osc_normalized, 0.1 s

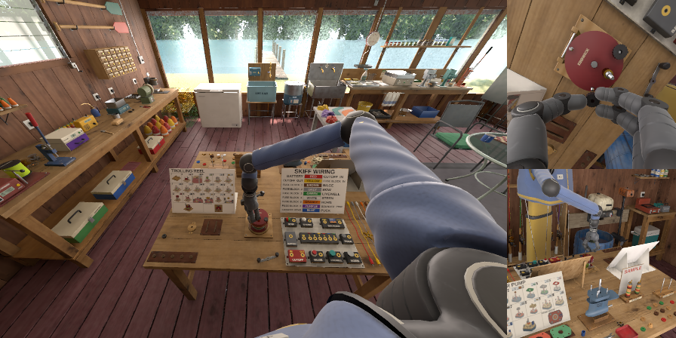R 671 -230 131, 0 0 -100, -100 -8 0, 12, tips 0 -19 158, 15 14 159, -15 17 161. Base. Camera 137 -39 934, 72 -28 -63, -37 -93 0

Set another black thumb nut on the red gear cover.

[0.001, -0.007, -0.013, 0.000, 0.000, 0.000, 1.00, 0.000, 0.000, 0.000, 0.000, 0.000, 0.000, 0.000, 0.000, 0.000, 0.000, 0.000, 0.000]
